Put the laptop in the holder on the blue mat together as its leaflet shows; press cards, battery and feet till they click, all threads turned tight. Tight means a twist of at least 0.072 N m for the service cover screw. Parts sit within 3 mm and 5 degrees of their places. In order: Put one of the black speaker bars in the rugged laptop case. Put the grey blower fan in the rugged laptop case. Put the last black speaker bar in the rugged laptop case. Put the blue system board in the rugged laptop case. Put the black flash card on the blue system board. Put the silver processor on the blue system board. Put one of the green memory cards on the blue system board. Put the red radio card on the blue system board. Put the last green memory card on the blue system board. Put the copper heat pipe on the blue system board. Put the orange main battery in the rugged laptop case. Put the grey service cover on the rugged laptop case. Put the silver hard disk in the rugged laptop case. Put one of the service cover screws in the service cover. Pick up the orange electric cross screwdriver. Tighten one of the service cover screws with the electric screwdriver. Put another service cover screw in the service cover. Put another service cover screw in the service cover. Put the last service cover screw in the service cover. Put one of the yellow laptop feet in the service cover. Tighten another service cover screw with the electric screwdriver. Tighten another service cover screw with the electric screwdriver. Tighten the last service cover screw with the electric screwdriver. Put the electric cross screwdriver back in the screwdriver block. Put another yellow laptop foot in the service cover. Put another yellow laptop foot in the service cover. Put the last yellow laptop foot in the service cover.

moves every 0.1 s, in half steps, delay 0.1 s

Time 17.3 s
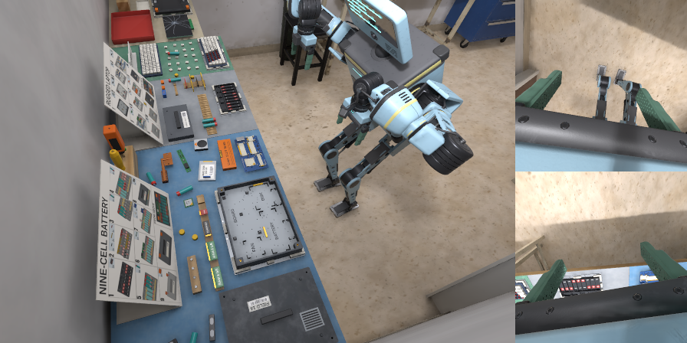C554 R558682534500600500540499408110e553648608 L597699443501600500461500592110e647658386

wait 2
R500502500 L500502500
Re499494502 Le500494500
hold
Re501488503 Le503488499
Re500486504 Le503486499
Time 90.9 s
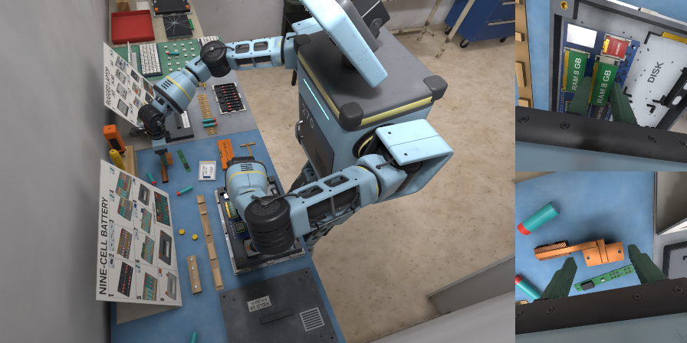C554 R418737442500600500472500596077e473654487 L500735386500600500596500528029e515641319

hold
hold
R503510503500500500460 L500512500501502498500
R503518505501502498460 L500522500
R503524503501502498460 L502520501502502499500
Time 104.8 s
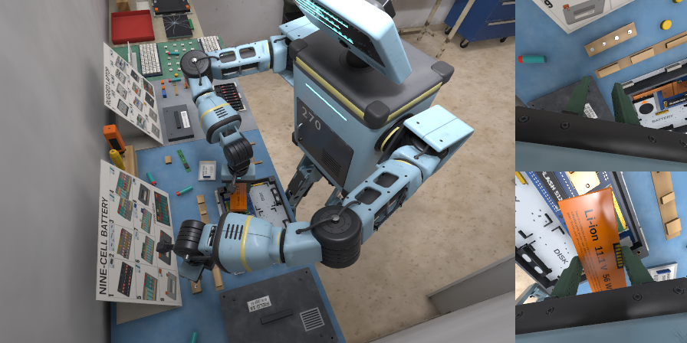C554 R496725391500600500400500495058e460646455 L475712316500600501534499594034e551636311

B491494573
B492494570
B492494564
B493495556
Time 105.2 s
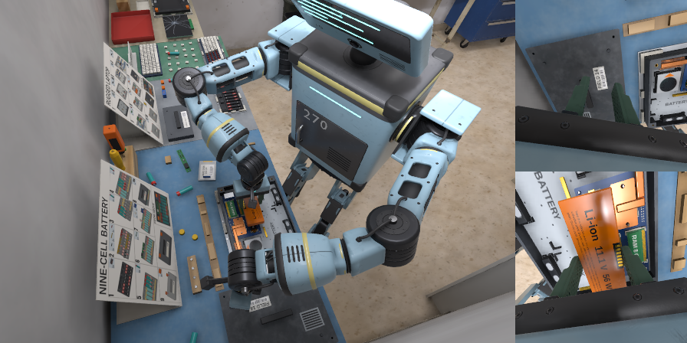C554 R507725378500600500404500473058e458646432 L504712300499600501512499599034e578636312

B494496547
B495497536
B497498525
B499499512
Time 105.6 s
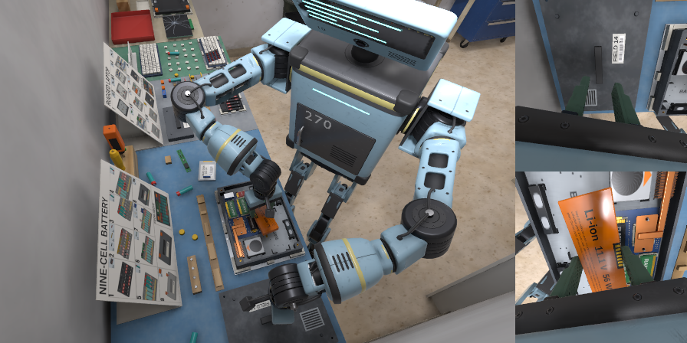C554 R516725371500600500409500459058e459646417 L524712293499600501497499600034e596636316

hold
hold
hold
hold
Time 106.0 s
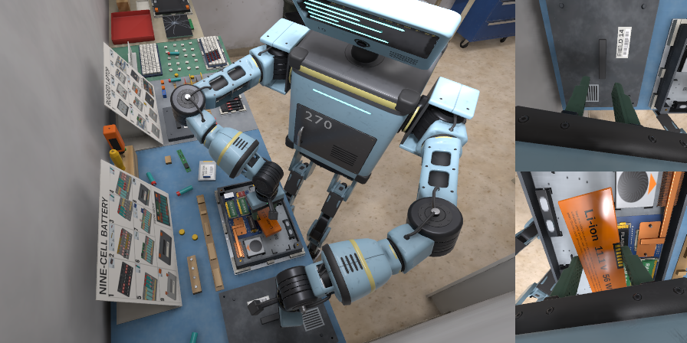C554 R517725370500600500410500457058e459646415 L527712292500600501495499600034e598636317

R529508478500512500500 L499550503500488500508
R553518460500524500500 L496600505500476500500
R549522462500522500500 L497618507499472498500
R531516474498514501500 L497596502497474499500e475554519
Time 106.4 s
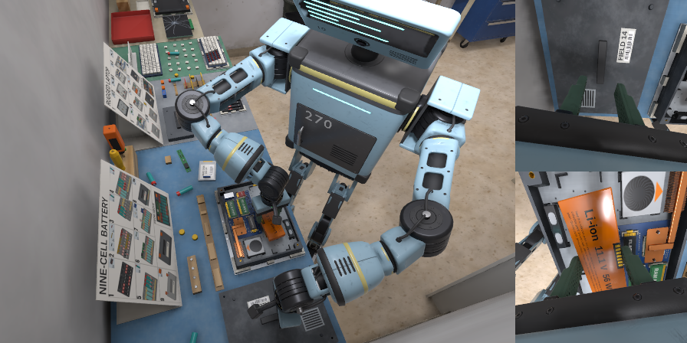C554 R523727366500600500406500465058e464649410 L527723294500600501486499599042e596643318

R515512490 L497564507500484500500e480536516
R506508498499502498500 L499534506500492500500
R500504500 L501514502
R500502500
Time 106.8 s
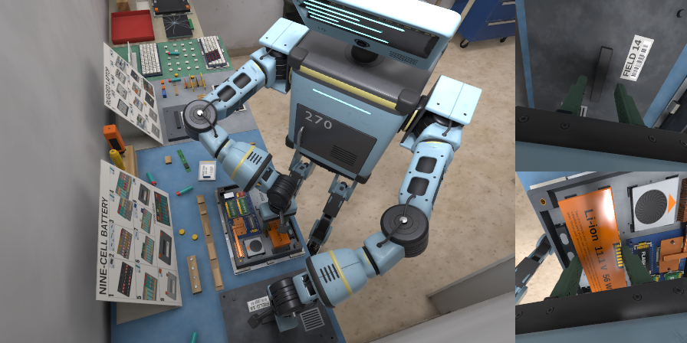C554 R527730363500600500404500471058e468651406 L526738294500600500473500596042e592651321

hold
L500500500
R500498500
hold
R502500499 L500504500
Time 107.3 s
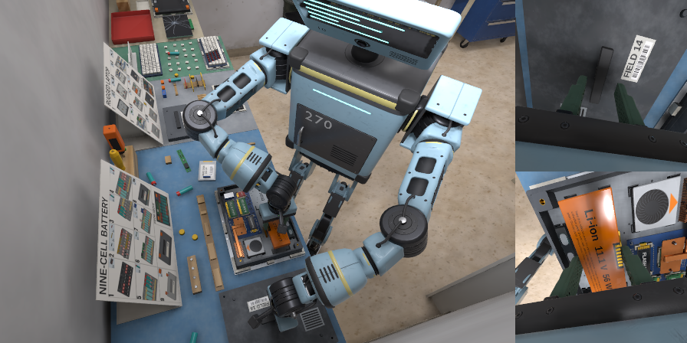C554 R527731363500600500404500471058e468652406 L527738294500600500473500596042e592652322

R502516499502502499500 L502524499
R503532498505502497500 L503542498499500498500
R502526499 L503536501
R502512499 L500516500
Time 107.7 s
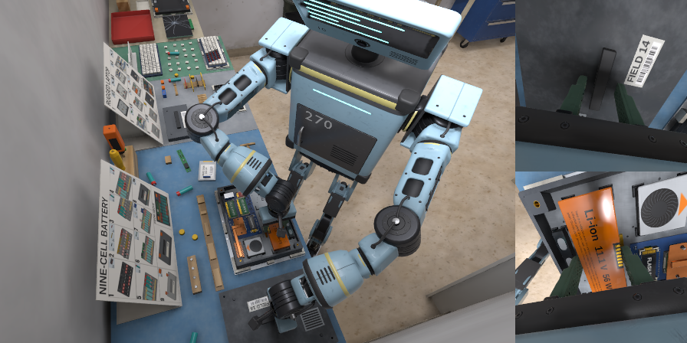C554 R528735362502600502404502472058e469654406 L527744294501600500473500596042e591655323

R500508500
R500510500 L500502500500502500460
R500510500 L500500500500502500460
R502510499 L500500500500500500460
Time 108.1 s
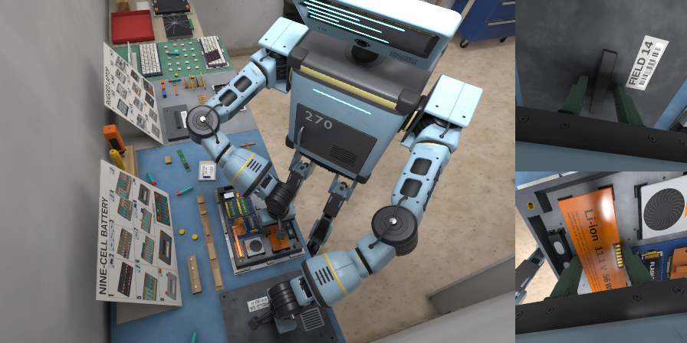C554 R527738362502600502404502473058e469656406 L527745294501600500474500596032e590657324

R501516502
R501518502
R501520502
hold
hold
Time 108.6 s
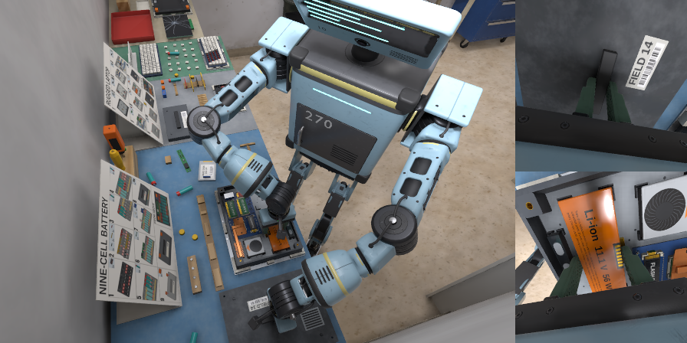C554 R527738362501600501404501473058e470657406 L527745294501600500474500596017e590657324

L499498498
L499486498
L499472498
L498474497
L499486496
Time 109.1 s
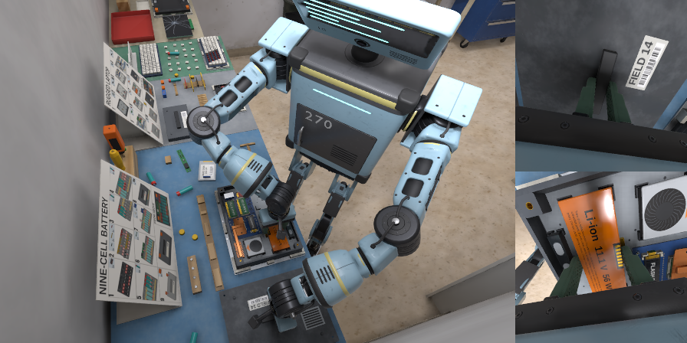C554 R527738362501600501404501473058e470657406 L527743295501600500474501596017e591655323

hold
hold
L499498498
hold
R500514500
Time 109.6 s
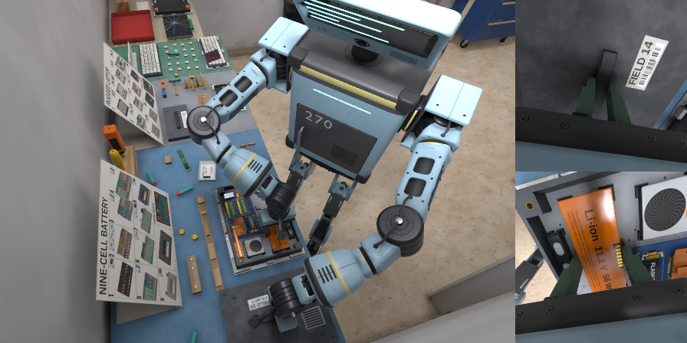C554 R527738362501600501404501473058e470657406 L527741294501600500474500596017e592654322

R500506500
R500504500502500499510
R500502500502500499504
hold
hold
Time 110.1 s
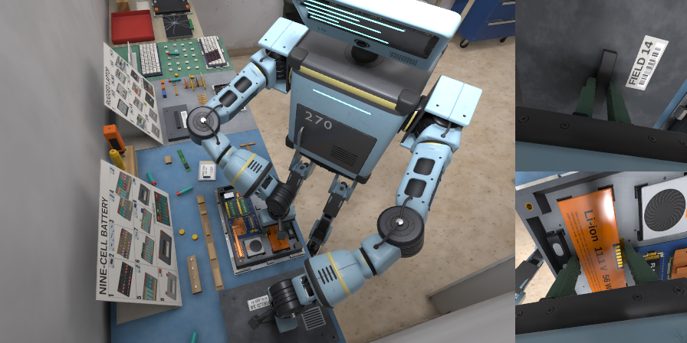C554 R527738362501600502404501473067e470657406 L527741294501600500474500596017e592654322

R501490502 L498480508500504500500
R501468502e494476499 L496444522500512500500e515454483
R477458520500488500500 L492424546500526500500e520436479
R439464556500464500500 L492436578500544500500e516444484
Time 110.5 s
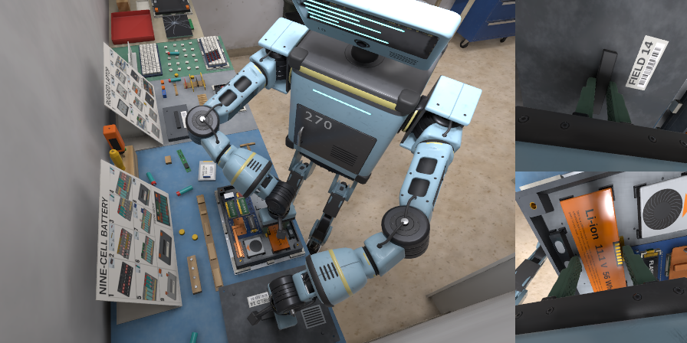C554 R528735362502600502404502473062e469654405 L526736296500600499478501597017e593649320

R410480584500448500460 L486460601502556499500e507460493
R400490591500442500500 L483474608502562499500e493474500
R400498591500440500500 L482488603499560498500e484484506
R401498590500440500500 L485492592500554500500e481490511
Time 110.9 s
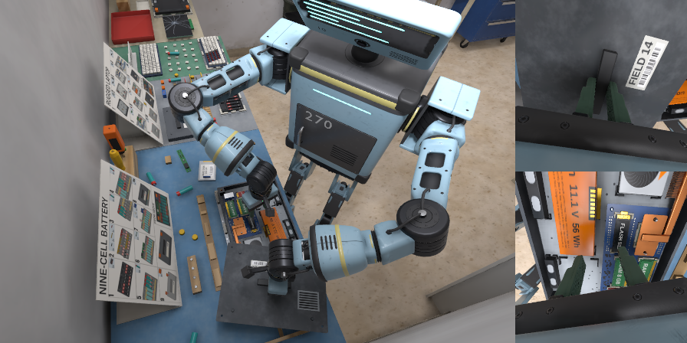C554 R510729377500600501419501441042e455646422 L524725316500600499517500598017e595639318

R401500590500440500500 L489496570502540499500e482494509
R400500588500440500500 L493500543500524500500e488498508
R401504590500440500500 L499506520500512500500e495502503
R400504588500440500500
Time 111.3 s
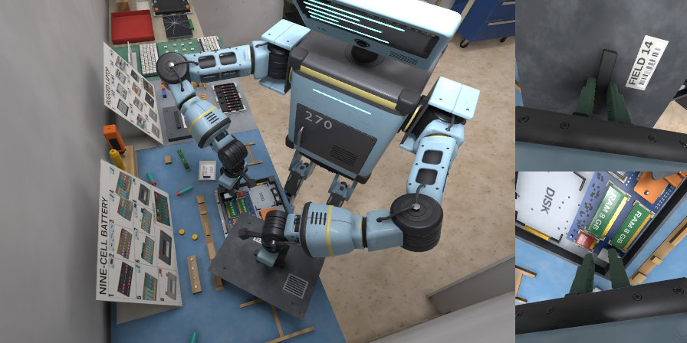C554 R488729397500600500453500412022e444640450 L521725331501600499547501588017e591638320

R406516587500442500500e506506635
R412530581500446500500e517526623
R430534561500458500500e517522583 L498498501
R463530534501476502500e508510533
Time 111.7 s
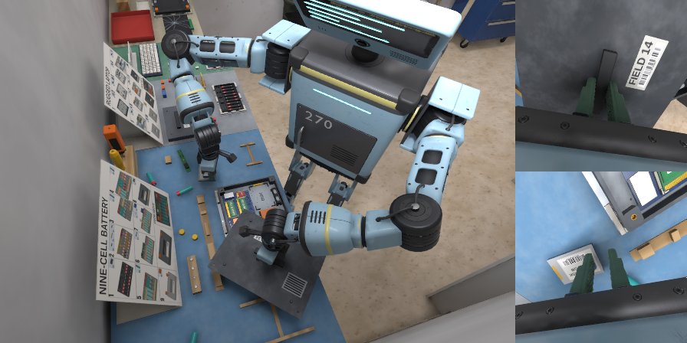C554 R467733416500600499495499400022e445641480 L521725332500600499549501587017e591638320

R488520511
hold
R502502499500500500500
hold
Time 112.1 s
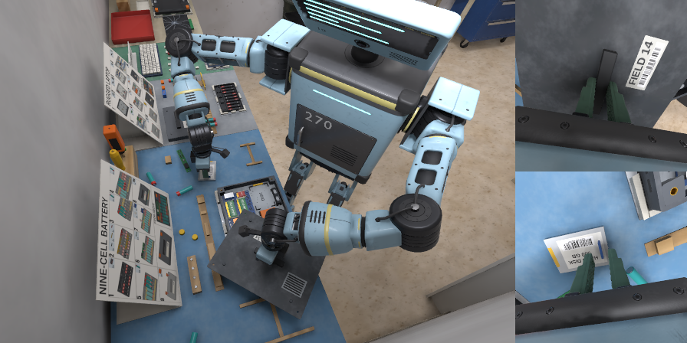C554 R462737421500600500505500400022e446642485 L521725332500600499549501587017e591638320

hold
R500524500500502500500
R500544500
R501536502
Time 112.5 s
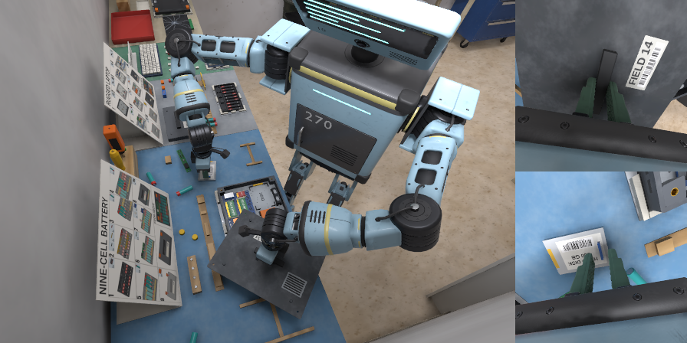C554 R462739421500600500505500400022e446643484 L521725332500600499549501587017e591638320

R500516500
hold
R501502502500502500478
hold
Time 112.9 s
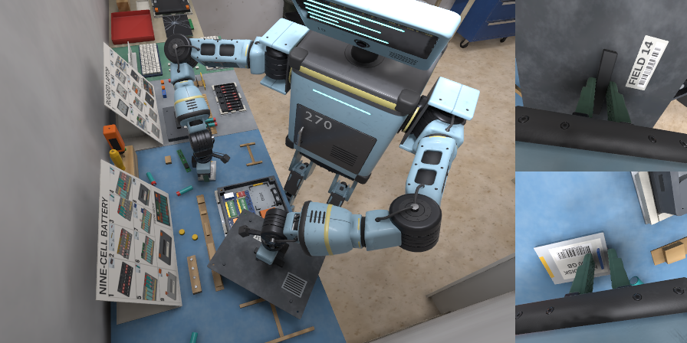C554 R462744421500600500505500400022e446644481 L521725332500600499549501587017e591638320

hold
hold
R500496500
R500484500
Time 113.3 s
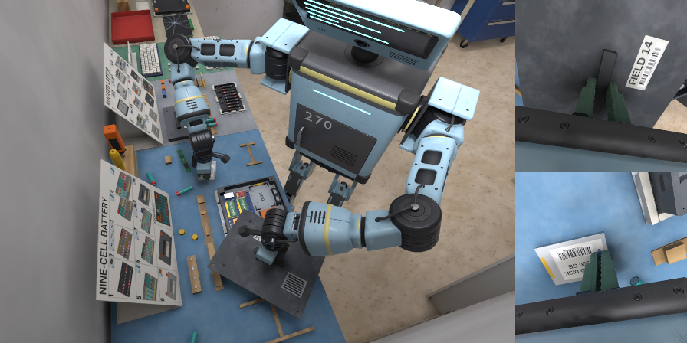C554 R462744421500600500504500400004e446645481 L521725332500600499549501587017e591638320

R505466497500498500500
R531438482500496500500
R562418463500492500500
R591434449500488500500
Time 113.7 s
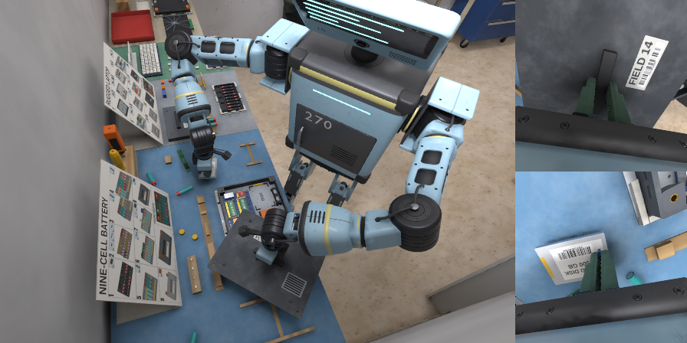C554 R465737419500600499505499400003e446643483 L521725332500600499549501587017e591638320

R612464437500486500500
R619486433502486499500
R620494432502486499500e506516347
R621500433500486500500e523518343
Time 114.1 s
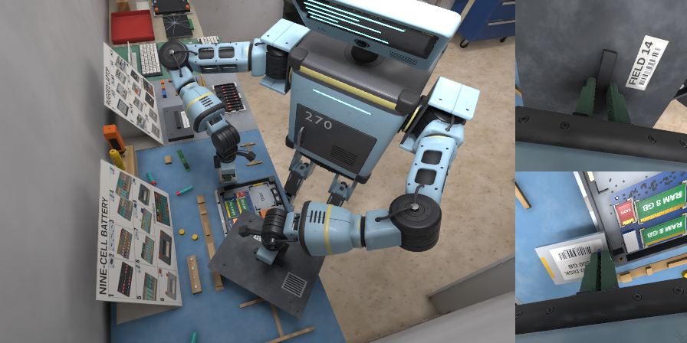C554 R488727406500600500515500401003e444644462 L521725332500600499548501587017e591638320

R620504434500486500500e538524352
R602510444499486498500e546528378
R579512457499490498500e543524409
R548512475500494500500
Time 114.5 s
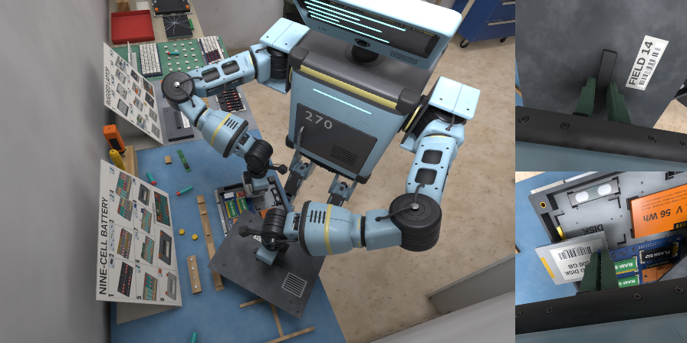C554 R513728392500600500526500403003e451648431 L521725332500600499548501587017e591638321

R521508488
R507506496
hold
hold
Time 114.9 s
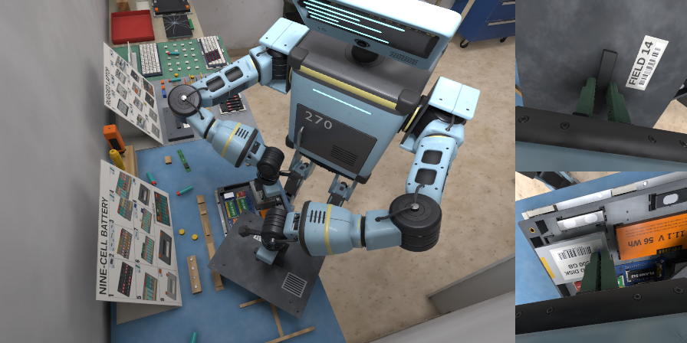C554 R520730388500600500528500404003e455651423 L521725332500600499549501587017e591638320

hold
R500518500
R503536501502502499500
R503530501
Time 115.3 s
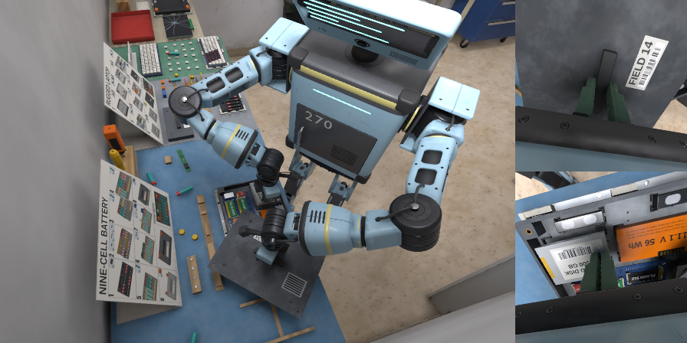C554 R520733388500600500528500404003e456652423 L521725332500600499549501587017e591638320

R500514500
R500508500
R500508500
R500508500
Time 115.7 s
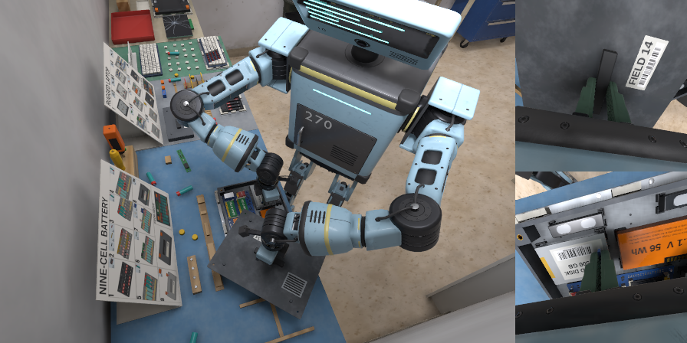C554 R520737388500600501527500404003e456655423 L521725332500600499549501587017e591638320

R500508500
hold
hold
R500502500499500498510
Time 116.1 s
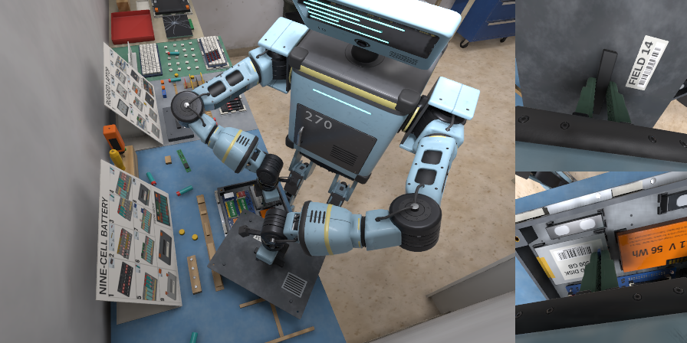C554 R520738388500600500527500404003e457656422 L521725332500600499549501587017e591638320

hold
R501502502500500500500
hold
R500498500
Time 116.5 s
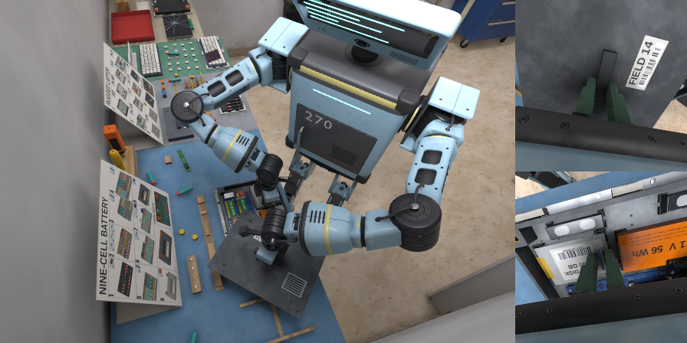C554 R520738388500600500527500404013e457656423 L521725332500600499549501587017e591638320

R500480500
R498454501
R488418508
R472396516500500500509
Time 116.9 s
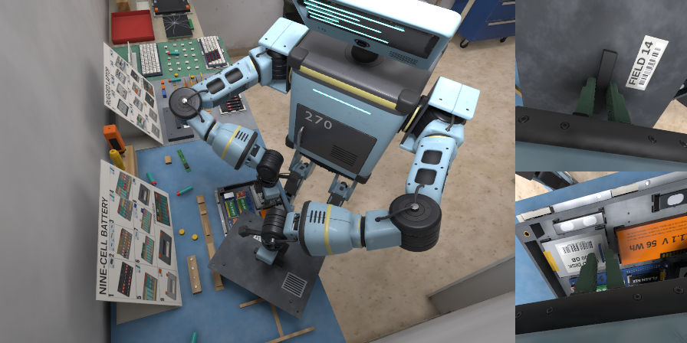C554 R520731388501600500527500404013e456654423 L521725332500600499549501587017e591638320

R442414532e459432571
R412448545e455448605 L497500507500504500500
R390476526e463468614 L487502538500520500500
R380494494e479482591 L472502574500540500500
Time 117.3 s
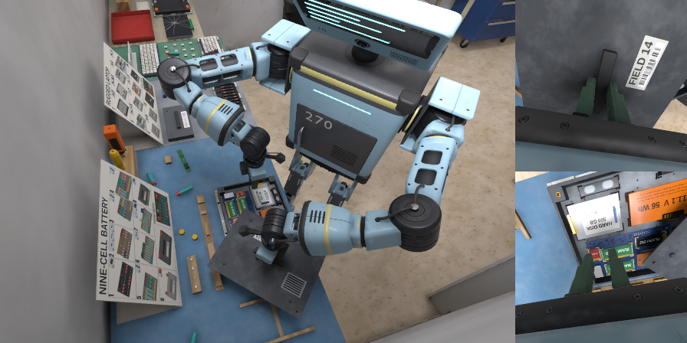C554 R505715395501600500528499404022e447640438 L520725333500600499551501586017e591638321

R380500460e491486552 L464502597500552500500
R387502439501500502500 L463508607502558499500
R392502425 L462510609502560499500
R398500419 L462510605500558500500e441512552
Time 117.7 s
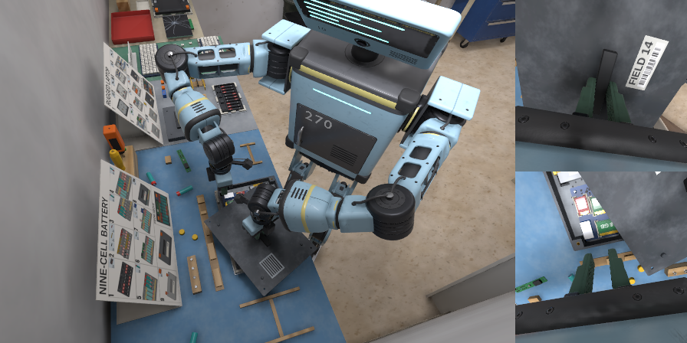C554 R479715386501600500527500404022e444637451 L513726355500600500581500558017e581640327

R403500413499498503500 L469510583501546502500e452510547
R410500409 L480510559501530502500e467512534
R422500398 L488508532501518502500e482510519
R437502388499500503500 L496508515500508500500
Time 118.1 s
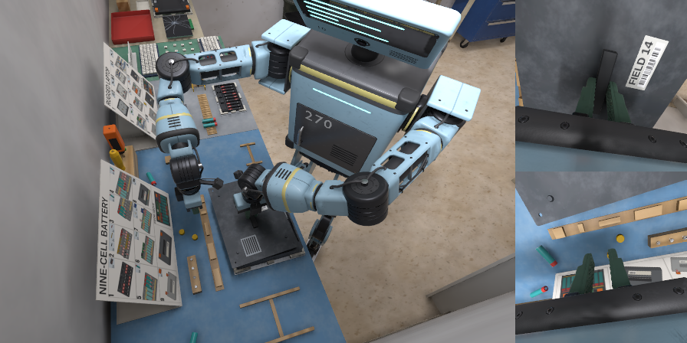C554 R458714366501600500528500404022e446638441 L507729372500600500595500530017e571643337

R473504381 L499502503500502500500
R510516382 L500500500
R528554405
R528588433
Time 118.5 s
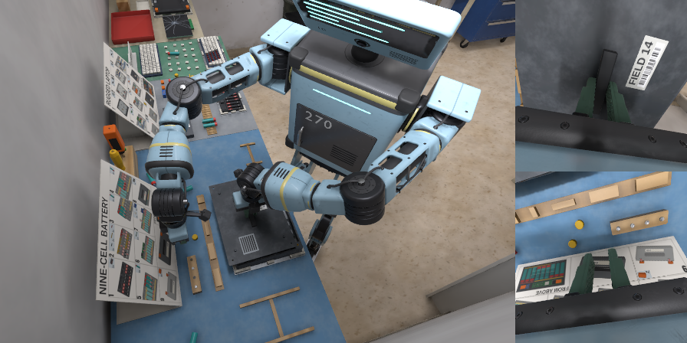C554 R454717342501600500528500404022e456642419 L506730373500600500596500528017e569644338

R517584464
R507558486
R504536495
R503522498
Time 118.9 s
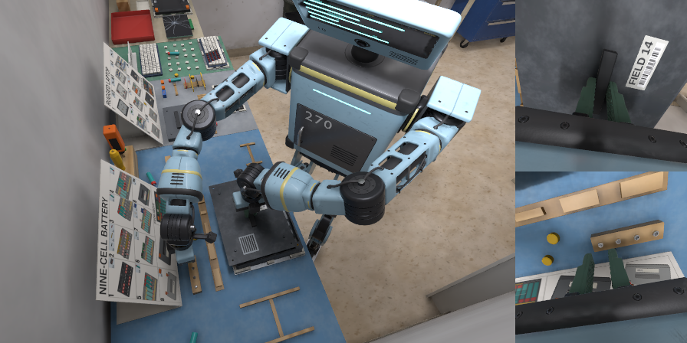C554 R457733335501600501528500404022e467653407 L506729373500600500596500528017e569644338

R502510499
R500504500
hold
hold
R506524501 L527504508499502498500
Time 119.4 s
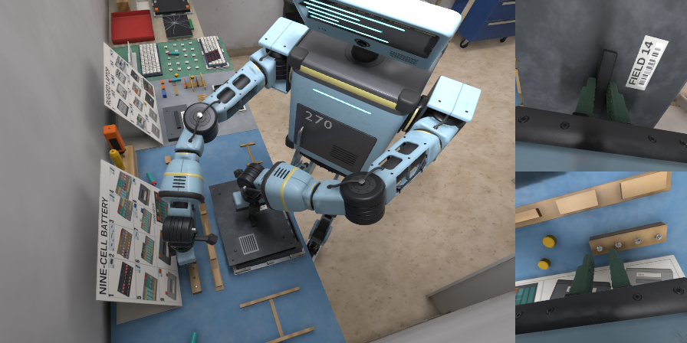C554 R457735335500600500528500404022e468655407 L506730373500600500596500528017e569644338

R508544504498500501500 L548510514499504498500
R508534504 L534516508
R503508501500500500478 L511516502
L503514501
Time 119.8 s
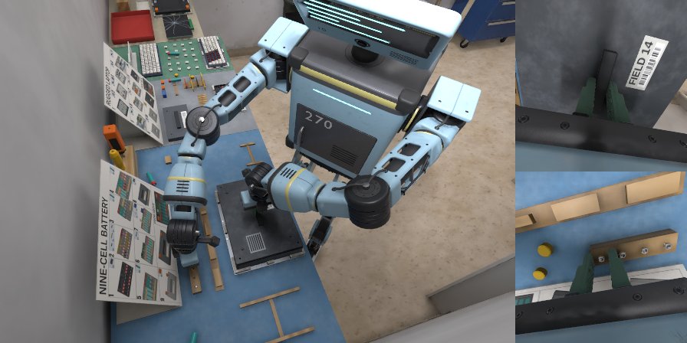C554 R458741336500600500528500404022e469658407 L513732375500600500596500527017e572644336

L500510500
R500500500 L500508500
L500508500
hold
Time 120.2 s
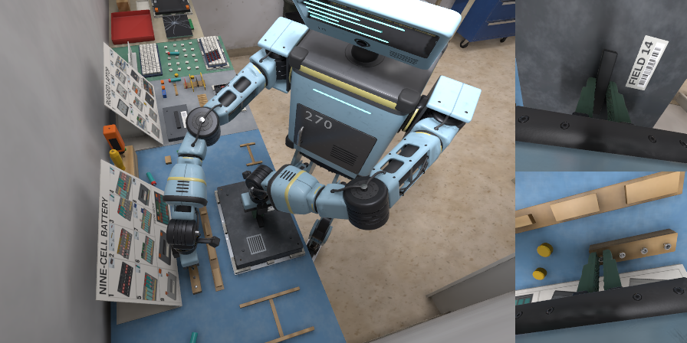C554 R458741335500600500528500404008e470658406 L513735375501600500596499527017e572646336

hold
hold
R500498500
R500484500
R497472499
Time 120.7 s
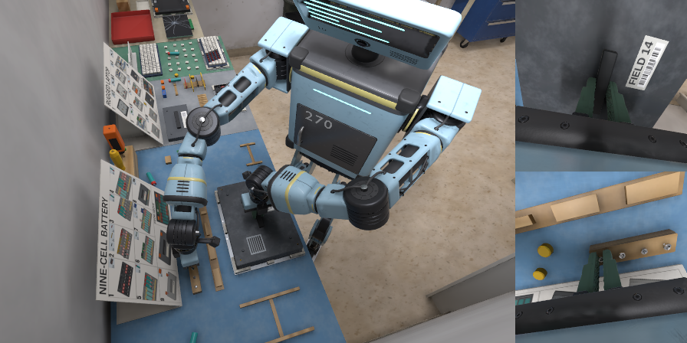C554 R459741336500600500528500404008e470658406 L513735375500600500596500527017e572646336

R499478498
R500494500
hold
hold
L500498500
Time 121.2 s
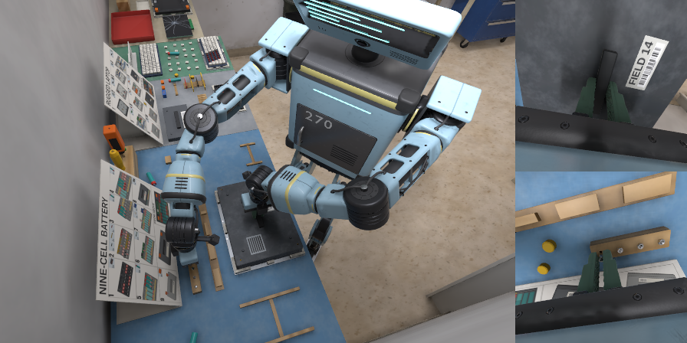C554 R458738335500600500528500404008e468656407 L513735375500600500596500527017e572646336

hold
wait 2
L500500500500500500512
hold
hold
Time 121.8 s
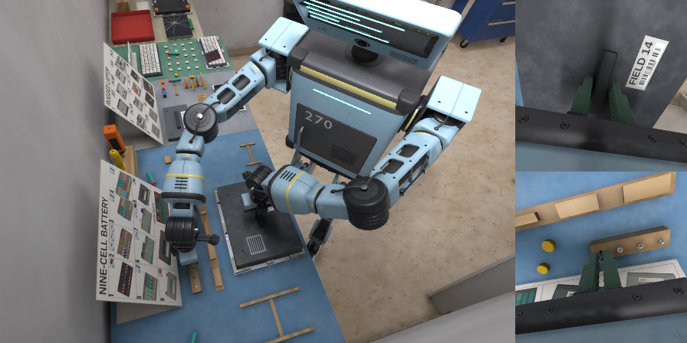C554 R458737335500600500528500404008e468656407 L513735375500600500596500527029e572646336

hold
hold
L500490500
L502476499
L518470462499482498500
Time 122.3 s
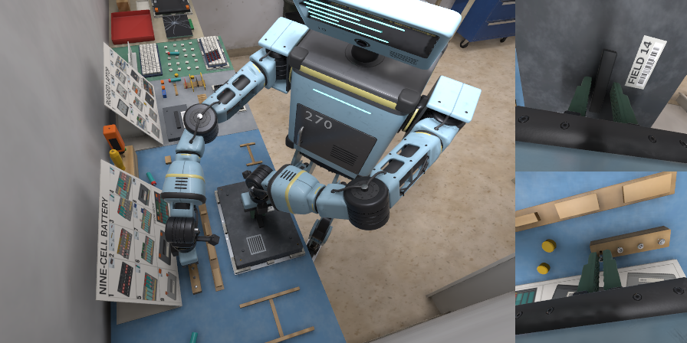C554 R458737335500600500528500404008e468656407 L513733375500600500596500527029e572645336

R503498501 L537474415499458498500
R528476503 L549482390500446500500e571476438
R562450507 L551488386501444502500e576480442
R594450511 L551492386501444502500e578486451
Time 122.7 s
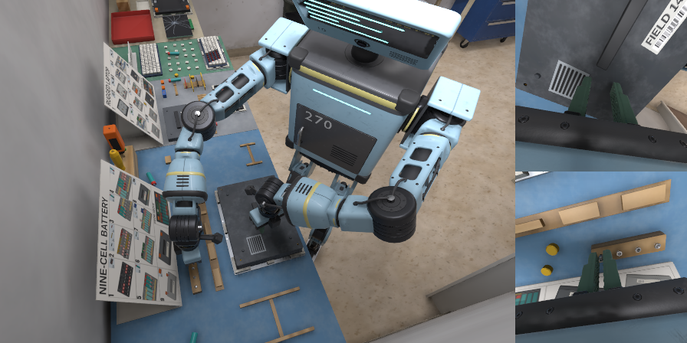C554 R463734336500600500528500404008e467654408 L521728356501600500583500555029e582641327

R616472519 L550494385502444499500e576490459
R628488518 L550496385502442499500e572494464
R628496515 L550496385500442500500e568496469
R628498515 L551496382500444500500e565496475
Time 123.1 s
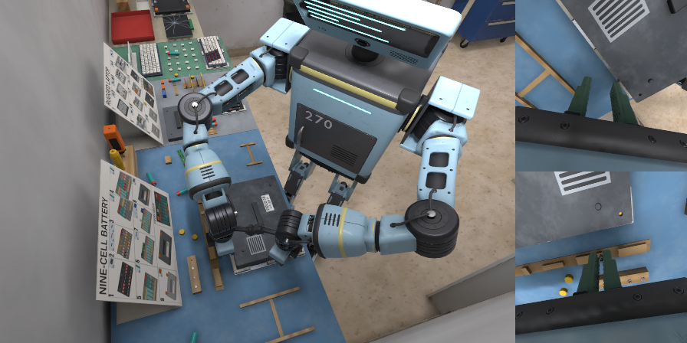C554 R488728339499600500528500404008e465648409 L532727330501600501552499586029e599638317

R628496515499500498500 L549494383500444500500
R629500517 L547496394499448498500
R629502517 L543500406499454498500
R628500515 L529500432500468500500
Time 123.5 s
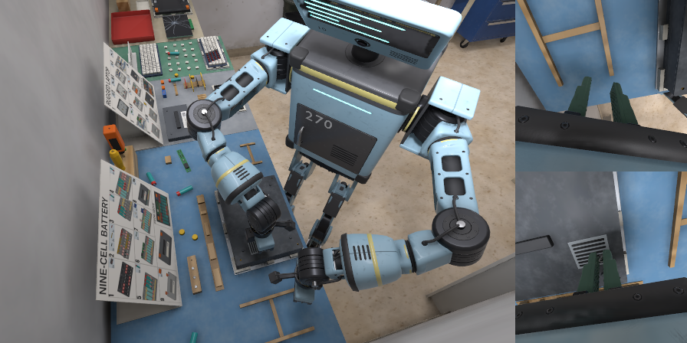C554 R517727343500600500528500404008e471648402 L543726306501600501513499599029e612638312

R626502516 L518502462500482500500
R605502514 L506502484500492500500
R574502510
R545502506
